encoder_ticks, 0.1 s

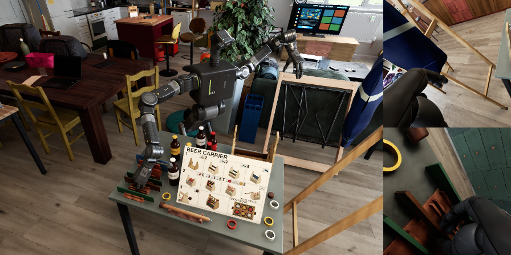R joints 95 67 -122 62 72 -63 40, 415 -664 42, -48 -12 -87, 68 -68 -28, 13, tips 15 33 125, 24 61 126, 7 61 126, -10 40 66, -21 39 59. L joints 18 119 22 112 114 -79 31, 337 355 460, 0 0 -100, -100 0 0, 96, tips 15 12 123, 24 -105 124, 6 -106 125, -10 -40 66, -21 -39 60. Torso joints 312. Base. Camera 1252 -785 993, -73 36 -59, 44 90 1
3129,2813,655,2759,2863,1329,2504,13,15,33,125,24,61,126,7,61,126,-10,40,66,-21,39,59,2248,3399,2301,3326,3349,1149,2398,96,15,12,123,24,-105,124,6,-106,125,-10,-40,66,-21,-39,60,312,0,0,2048

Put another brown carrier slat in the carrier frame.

3118,2809,656,2754,2864,1339,2509,13,15,33,125,24,61,126,7,62,126,-10,40,66,-20,39,58,2248,3399,2301,3326,3349,1149,2398,96,15,12,123,23,-106,124,6,-106,125,-10,-41,66,-21,-39,59,312,0,0,2048
